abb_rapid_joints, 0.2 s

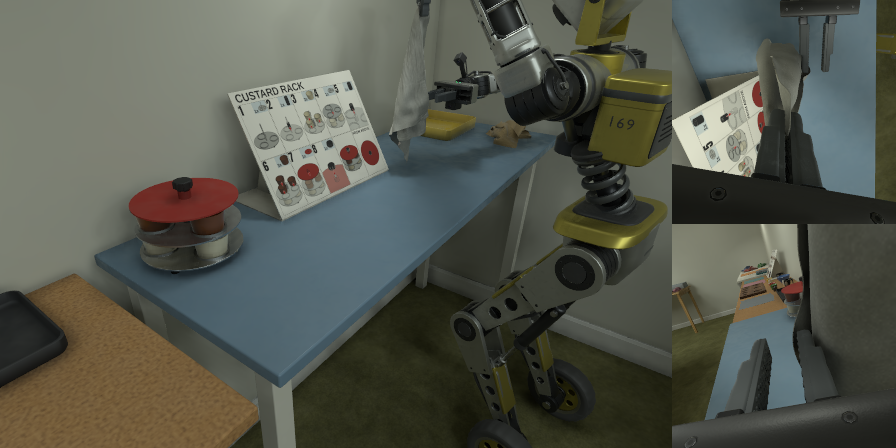R joints 80 37 -92 114 5 13 -106, 375 101 216, -1 100 0, 100 1 -1, 23. L joints 151 11 -128 62 -30 105 113, 428 105 417, 0 0 -100, -97 25 0, 2. Torso joints 350. Base. Camera -344 1077 463, 66 -59 -46, -66 -75 0
T_ROB_R: MoveAbsJ [79.6,36.6,-91.5,114.0,5.1,13.2,-105.9], vmax, fine, tool0;
T_ROB_R: g_MoveTo 23.2;
T_ROB_L: MoveAbsJ [150.6,11.2,-128.1,61.7,-30.1,104.9,113.0], vmax, fine, tool0;
T_ROB_L: g_MoveTo 1.8;
Set_torso [350.4];
Set_base [0.0,0.0,0.0];

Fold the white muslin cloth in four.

T_ROB_R: MoveAbsJ [79.3,36.2,-91.4,114.0,5.0,12.8,-106.0], vmax, fine, tool0;
T_ROB_L: MoveAbsJ [150.7,11.2,-128.1,61.7,-30.1,104.9,113.1], vmax, fine, tool0;
T_ROB_L: g_MoveTo 0.5;
Set_base [-0.2,0.0,0.0];
